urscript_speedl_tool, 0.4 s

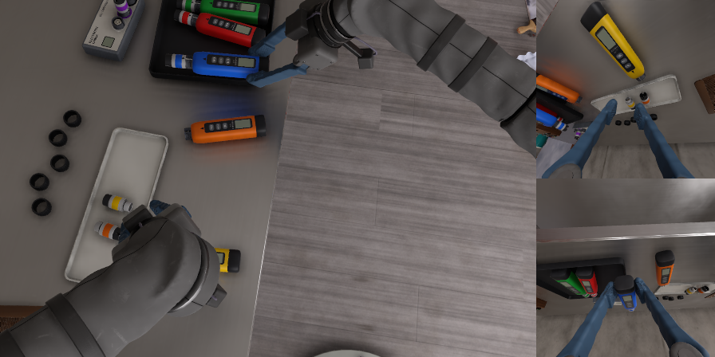R -10 725 462, -63 77 8, -4 6 -100, 34. L -175 707 186, -32 85 42, -77 2 -63, 34. Camera 798, 1 94 34, 100 -1 0

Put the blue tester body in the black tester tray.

speedl(in_tool([-0.015, -0.054, 0.026, 0.23, 0.17, 0.50]), a=5) # right
rq_move(255) # right
speedl(in_tool([-0.030, 0.062, 0.056, -0.38, 0.03, -0.59]), a=5) # left
rq_move(185) # left
